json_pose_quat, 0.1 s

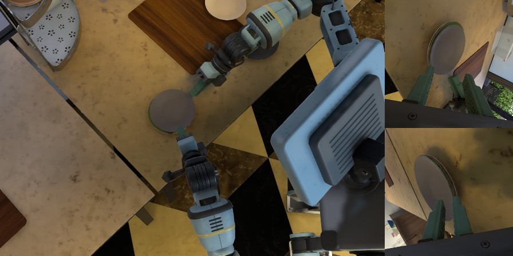R 542 -343 819, 62 43 -66, -54 -38 -75, 13. L 575 -162 892, 27 -73 -63, 25 -58 78, 45. Camera 518 232 2097, 2 -33 -94, -100 -2 -2
{"right": {"position": [0.542, -0.343, 0.819], "rotation": [0.365, -0.807, 0.423, -0.191], "gripper": 0.013}, "left": {"position": [0.575, -0.162, 0.892], "rotation": [0.427, 0.885, 0.174, 0.067], "gripper": 0.045}}

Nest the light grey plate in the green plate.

{"right": {"position": [0.525, -0.354, 0.838], "rotation": [0.366, -0.807, 0.422, -0.191]}}
